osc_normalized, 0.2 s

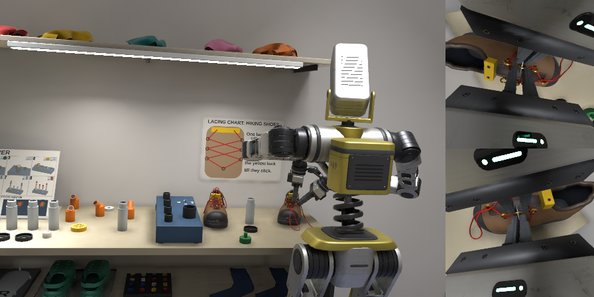R 482 -29 89, 38 60 -70, 91 -37 17, 4. L 493 -2 103, 11 4 -99, -94 34 -9, 12. Base. Camera -1269 656 554, 98 -17 -13, -17 -98 6

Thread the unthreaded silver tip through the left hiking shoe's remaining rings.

[0.000, 0.000, 0.000, 0.000, 0.000, 0.000, 1.00, -0.002, 0.000, 0.001, -0.003, 0.005, 0.000, 0.99, 0.000, 0.000, 0.000]
